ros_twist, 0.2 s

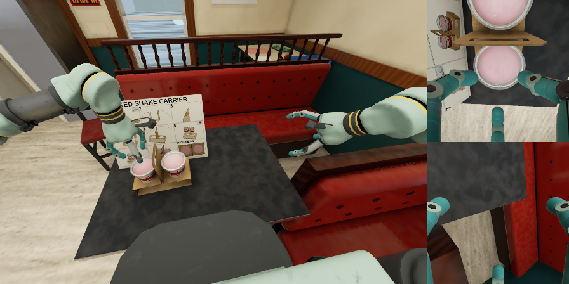R 419 -379 230, 62 15 -77, 67 -61 42, 132, tips 0 -74 147, 64 37 147, -64 37 147. L 470 199 186, 0 0 -100, -84 -55 0, 59, tips 0 37 146, 32 -19 146, -33 -20 146. Base. Camera 107 -15 565, 70 -12 -71, -17 -99 0

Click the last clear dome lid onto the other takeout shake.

right_twist: {linear: {x: -0.006, y: 0.000, z: 0.002}, angular: {x: 0.00, y: 0.00, z: 0.00}}
right_gripper: {position: 0.133}
right_thumb: {thumb_x: 0.000, thumb_y: 0.000, thumb_z: 0.000}
right_index: {index_x: 0.000, index_y: 0.000, index_z: 0.000}
right_middle: {middle_x: 0.000, middle_y: 0.000, middle_z: 0.000}
left_twist: {linear: {x: -0.004, y: 0.017, z: 0.221}, angular: {x: 0.00, y: 0.00, z: 0.00}}
left_gripper: {position: 0.091}
left_thumb: {thumb_x: 0.000, thumb_y: 0.090, thumb_z: 0.000}
left_index: {index_x: 0.076, index_y: -0.042, index_z: 0.003}
left_middle: {middle_x: -0.077, middle_y: -0.042, middle_z: 0.000}
cmd_vel: {linear: {x: 0.000, y: 0.000}, angular: {z: 0.00}}
